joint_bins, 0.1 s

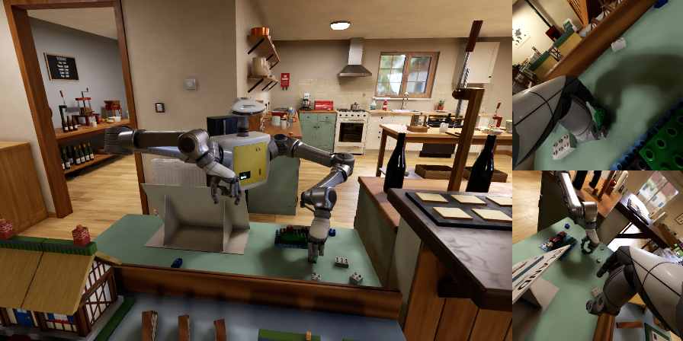R joints 127 112 -109 134 115 -57 -2, 463 -359 257, -2 -1 -100, 71 70 -2, 35, tips 13 16 134, 16 86 135, 6 47 80, -11 43 71. L joints 79 32 -82 98 62 -46 34, 648 -97 21, 0 -1 -100, -53 85 -1, 21, tips 14 -23 134, 17 -74 135, 7 -47 80, -11 -43 71. Torso joints 550. Base. Camera 1193 -796 637, -75 58 -30, 61 79 0

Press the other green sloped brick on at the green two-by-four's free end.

128 128 128 128 128 128 128 86 128 128 128 128 128 128 128 128 128 128 128 128 128 128 128 128 128 128 128 40 128 127 128 128 129 128 128 128 128 128 128 128 128 128 128 128
